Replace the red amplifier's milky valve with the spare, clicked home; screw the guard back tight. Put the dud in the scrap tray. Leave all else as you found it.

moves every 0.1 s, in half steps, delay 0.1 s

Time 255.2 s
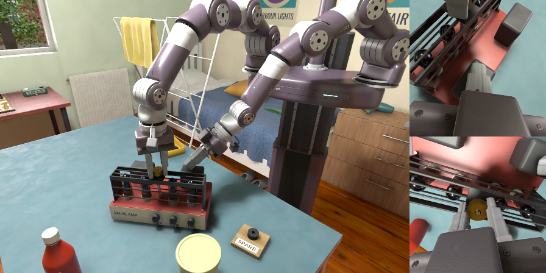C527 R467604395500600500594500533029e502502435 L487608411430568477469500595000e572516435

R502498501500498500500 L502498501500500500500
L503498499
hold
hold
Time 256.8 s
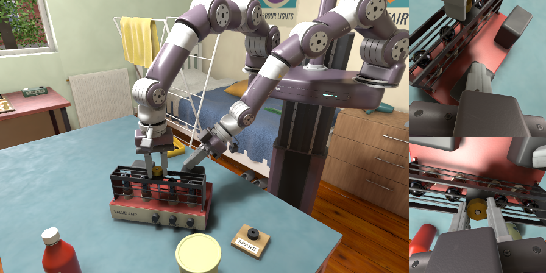C527 R467604395501600500598499522029e502502435 L487608411429566477469500595000e572517435

R502498501500504500519 L510482502
L514450504502500496540
L521422507500500500540
R506494502 L542422514500500500531
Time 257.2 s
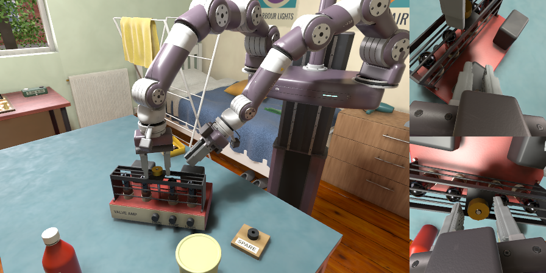C527 R467604394501600500598499521048e502502435 L488602411430567477469500595034e573512436

R507472503 L551428518
R507448503499500502500 L549436517
R509430508495500507500 L538452512
R515426515490500509500 L527466509
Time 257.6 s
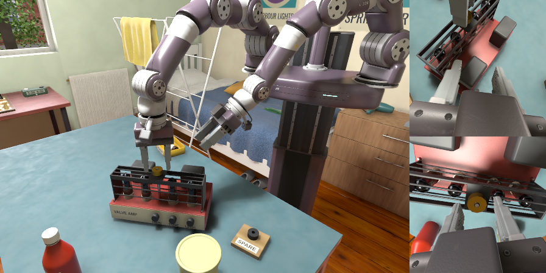C527 R468597395500600500598500520048e503498436 L497588415430567477469500595050e580497438

R522434525484500513500 L515482504
R528446531480500517500
R531460535479500519500
R529470530482500516500
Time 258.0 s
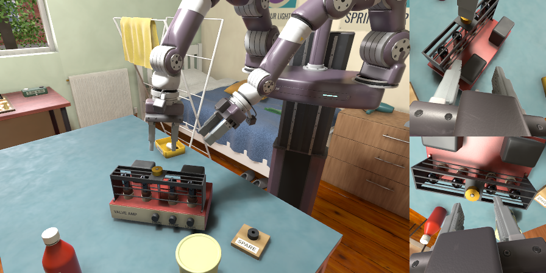C527 R472585400489599487597513519048e510481444 L499585415430568477469500595050e583493438

R521480522486500512500 L504498502
R515486515491500507500
hold
R505498504499500502500
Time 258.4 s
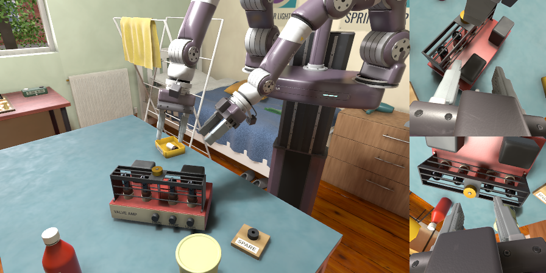C527 R475581404482596478596522518048e516472450 L500585415430568477469500595050e583493438

hold
hold
hold
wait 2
L504496502
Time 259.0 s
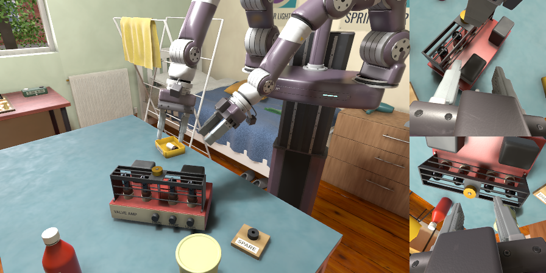C527 R475581404481596478596523518048e516472451 L500585415430567477469500595050e583493439

hold
hold
hold
hold
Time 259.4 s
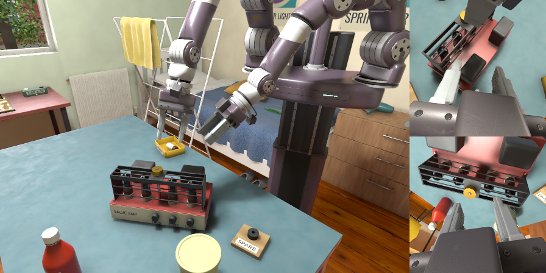C527 R475581404481596478596523518048e516472451 L500585415430568477469500595050e583492439

hold
hold
hold
hold
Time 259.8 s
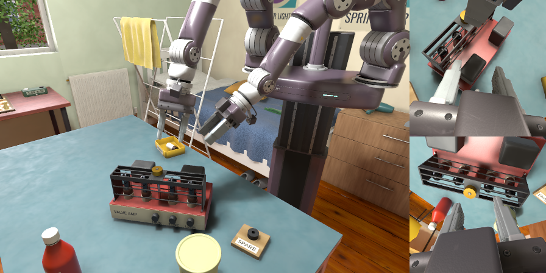C527 R475581404481596478596523518048e516472451 L500585415430568477469500595050e583492439

hold
hold
hold
hold
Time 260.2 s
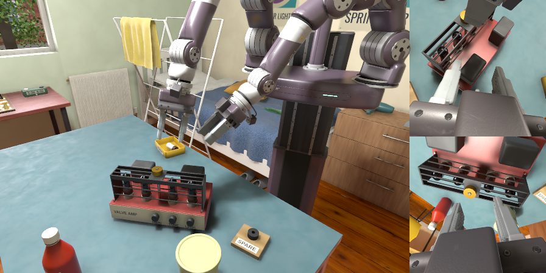C527 R475581404481596478596523518048e516472451 L500585415430568477469500595050e583492439

done
